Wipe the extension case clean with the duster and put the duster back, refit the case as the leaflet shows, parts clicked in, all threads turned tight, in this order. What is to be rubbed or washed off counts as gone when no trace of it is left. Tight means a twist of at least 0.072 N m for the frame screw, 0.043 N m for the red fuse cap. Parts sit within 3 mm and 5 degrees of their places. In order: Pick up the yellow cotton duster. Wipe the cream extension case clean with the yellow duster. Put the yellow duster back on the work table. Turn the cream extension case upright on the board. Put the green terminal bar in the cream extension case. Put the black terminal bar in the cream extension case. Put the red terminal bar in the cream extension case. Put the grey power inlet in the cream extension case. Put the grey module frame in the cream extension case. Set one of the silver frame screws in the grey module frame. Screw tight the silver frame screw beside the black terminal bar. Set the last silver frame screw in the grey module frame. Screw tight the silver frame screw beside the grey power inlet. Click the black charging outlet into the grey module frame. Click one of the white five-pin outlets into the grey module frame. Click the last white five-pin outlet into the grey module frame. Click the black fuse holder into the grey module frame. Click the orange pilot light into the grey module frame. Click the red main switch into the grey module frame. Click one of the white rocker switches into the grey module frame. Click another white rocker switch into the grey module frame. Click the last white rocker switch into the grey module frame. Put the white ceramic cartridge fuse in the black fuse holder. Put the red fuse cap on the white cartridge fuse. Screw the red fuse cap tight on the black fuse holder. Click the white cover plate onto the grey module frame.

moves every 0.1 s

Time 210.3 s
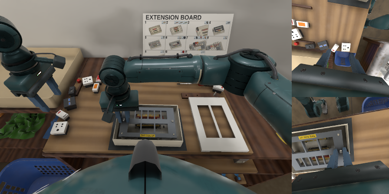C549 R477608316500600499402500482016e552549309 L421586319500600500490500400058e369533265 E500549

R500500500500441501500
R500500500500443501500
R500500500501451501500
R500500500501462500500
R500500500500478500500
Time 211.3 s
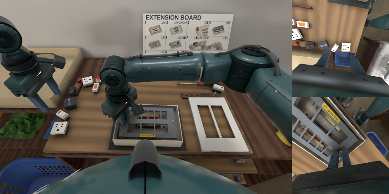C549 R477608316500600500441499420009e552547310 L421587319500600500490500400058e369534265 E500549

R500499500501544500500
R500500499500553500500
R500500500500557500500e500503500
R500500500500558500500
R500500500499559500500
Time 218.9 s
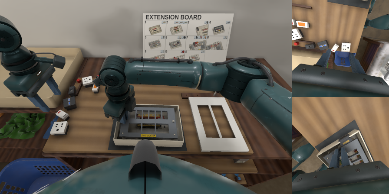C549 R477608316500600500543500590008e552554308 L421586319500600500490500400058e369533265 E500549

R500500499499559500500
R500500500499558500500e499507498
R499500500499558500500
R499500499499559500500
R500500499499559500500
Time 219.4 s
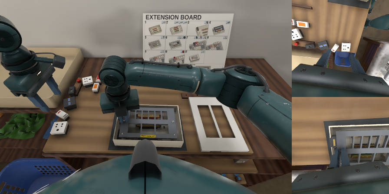C549 R477608316500600500600500507008e552559307 L421586319500600500490500400058e369533265 E500549

R500500499499559500500
R500500500500559500500e498509497
R499500500500559500500
R500500500500557500500
R500500500499549500500
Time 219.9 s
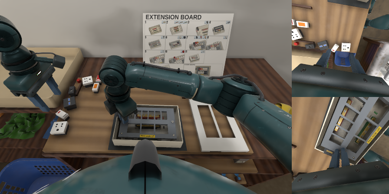C549 R477608316500600500556500417008e551565305 L421586319500600500490500400058e369533265 E500549

R500500500499535500500
R500500500500508500500e499499500
R500500500500481500510
R500500500500459500508
R500500500500447500500
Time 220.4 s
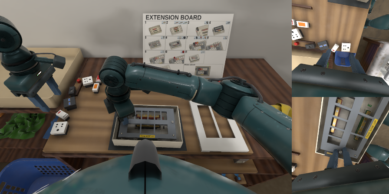C549 R477608316500600500557500418018e551565304 L421586319500600500490500400058e369533265 E500549

R500500500500442500500
R500500500500441500500e502487505
R500500500500442500500
R500500500500442501500
R500500500500441501500
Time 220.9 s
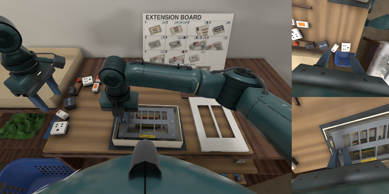C549 R477608316500600500600500507016e552559307 L421586319500600500490500400058e369533265 E500549

R500500500500441500500
R500500500500442500500e501489503
R500500500500442500500
R500500500500441500500
R500500500500441500500
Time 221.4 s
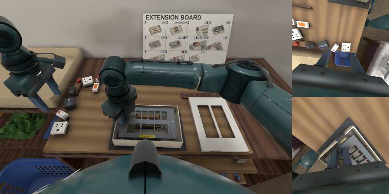C549 R477608316500600500543500590016e552555308 L421586319500600500490500400058e369533265 E500549

R499500500500442501500
R500500500500442501500e501492502
R500500500500441500500
R500500500500441500500
R500501500500442500500
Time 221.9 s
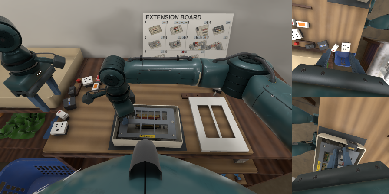C549 R477608316500600499443501582016e552551309 L421586319500600500490500400058e369533265 E500549

R500500500500442501500
R499500500500441501500e501493501
R500501500500441501500
R500500500500442500500
R500500500500442501500
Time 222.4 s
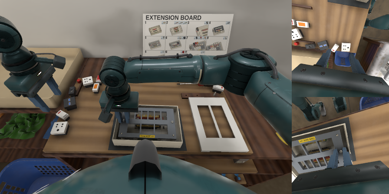C549 R477608316500600499400500493016e552548309 L421587319500600500490500400058e369534265 E500549

R499501500500441501500e501494501
R500501500501443501500
R500501500501451501500
R500500501500462501500
R500500501500478500500
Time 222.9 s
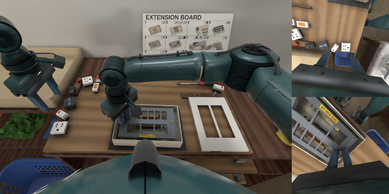C549 R477608316500600500445499417016e552546310 L421586319500600500490500400058e369533265 E500549

hold
R500500500500499500500
hold
R500500499500502500484
R500500499500513500500
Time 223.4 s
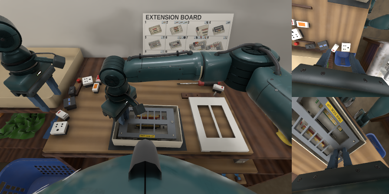C549 R477608316500600500449500414010e552546310 L421586319500600500490500400058e369533265 E500549

R500500500500528500500
R500500500500543500500e500500500
R500500500500553500500
R500500500499557500500
R500500500499558500500
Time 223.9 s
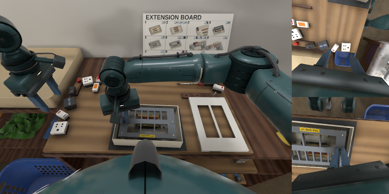C549 R477608316499600500402499481008e552547309 L421586319500600500490500400058e369533265 E500549

R501501500499559500500
R501501500499559500500e502505499
R500501500499559500500
R500501500499559500500
R500501500499559499500e500505499
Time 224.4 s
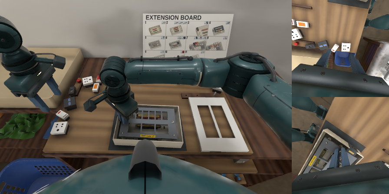C549 R477608316499600500435500576008e552551309 L421587319500600500490500400058e369534265 E500549

R501501500499558499500
R501501500499558499500
R501501499499559500500
R501501499499559500500
R500501499499559500500e500505499
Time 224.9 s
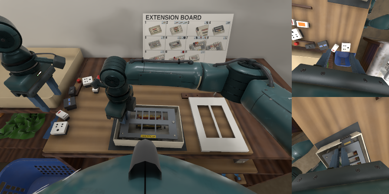C549 R477608316499600500533500594008e552554308 L421587319500600500490500400058e369533265 E500549

R500501499499558499500
R500501499499558500500
R500501499499558500500
R499501499499559500500
R499501499499559500500
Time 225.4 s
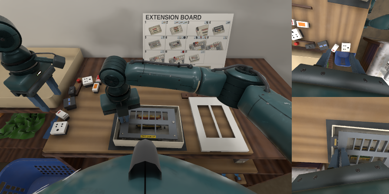C549 R477608316500600500598500518008e552558307 L421586319500600500490500400058e369533265 E500549

R499501499499559500500e499509497
R499501499499558500500
R499501500499558500500
R499501500500559500500
R499501500500558500500e498511496
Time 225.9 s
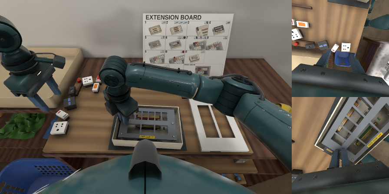C549 R477608316500600500565500424008e551564305 L421586319500600500490500400058e369533265 E500549

R499501500500549500500
R499501500500536500500
R499501500500508500500
R499501500500480500510
R499501500500458501508
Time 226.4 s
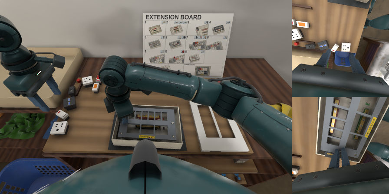C549 R477608316500600500549500413013e550566304 L421586319500600500490500400058e369533265 E500549

R499501500500446501500e503487505
R500501500500441500500
R501501502500441500500
R501501501500441500500
R500501501500442501500
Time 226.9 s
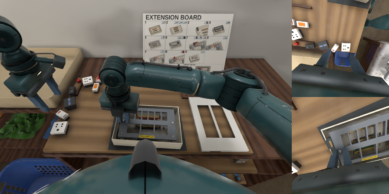C549 R477608315500600499600500498016e552560306 L421586319500600500490500400058e369533265 E500549

R500501501500442501500e501488504
R500501501500441501500
R500502501501441501500
R499502500501441501500
R499502500500442500500
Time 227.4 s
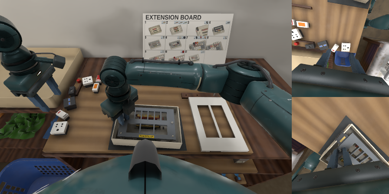C549 R477608315499600500552501585016e552555308 L421586319500600500490500400058e369533265 E500549

R499502501500442500500
R499501501500441501500
R499502500500441501500e501491502
R499502500500441501500
R499502500500441501500
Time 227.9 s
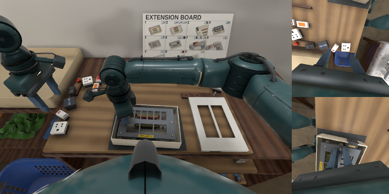C549 R477608316500600500453500588016e552551309 L421586319500600500490500400058e369533265 E500549

R499501499500441501500
R499501499500441501500
R499502499500441500500
R500502500501441500500e499493501
R501502501501441500500
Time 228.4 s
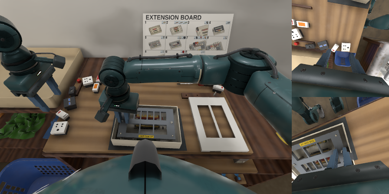C549 R477608315500600500400500502016e552549309 L421586319500600500490500400058e369534265 E500549

R501501501500441501500
R501501501500442501500
R500502501500443501500
R500502501500451500500
R499502501500461501500
